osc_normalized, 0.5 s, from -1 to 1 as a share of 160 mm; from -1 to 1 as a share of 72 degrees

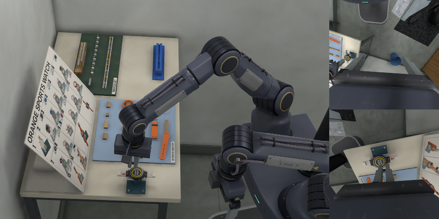R 568 -100 98, 0 0 -100, 94 -35 0, 8. L 400 198 321, 0 0 -100, 0 100 0, 110. Base. Camera 763 766 1384, -21 -63 -75, -97 25 6

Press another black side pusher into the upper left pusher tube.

[0.133, 0.245, -0.150, -0.002, 0.002, -0.334, 0.87, 0.001, 0.002, -0.001, 0.000, 0.000, 0.000, -1.00, 0.000, 0.000, 0.000]
